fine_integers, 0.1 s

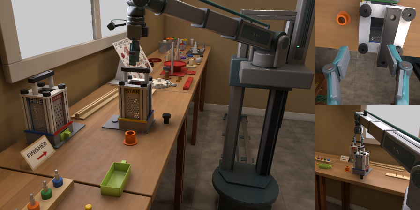R 628 -564 296, 2 -5 -100, -99 -14 -2, 58. Base. Camera 1564 -239 508, -90 -22 -37, -24 97 2
62783,-56359,29647,23601,-20442,753,5800,0,0,0

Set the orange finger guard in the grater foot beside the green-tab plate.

68969,-55173,27484,24839,-17866,2325,6053,0,-1,0
